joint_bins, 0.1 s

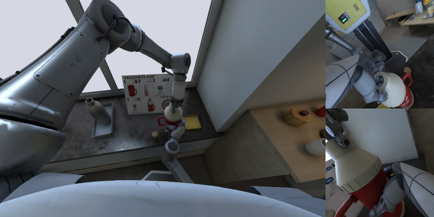R joints -11 0 -41 91 -76 -53 157, 514 -45 99, 81 38 -44, 42 -91 -1, 94, tips 9 -6 133, 26 106 136, 8 104 136, -10 103 132. L joints 102 16 -128 67 -21 76 35, 518 -37 255, 0 0 -100, 100 -3 0, 39, tips 12 -13 134, 15 -88 135, 7 -49 67, -12 -47 60. Torso joints 656. Base. Head 3 54. Camera 127 4 770, 58 3 -81, 5 -100 0

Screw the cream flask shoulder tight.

128 128 128 128 128 128 128 194 128 128 128 128 128 128 128 128 128 128 128 128 129 129 128 130 129 127 130 117 128 131 128 129 125 128 128 129 131 129 130 131 128 128 128 128 128 128
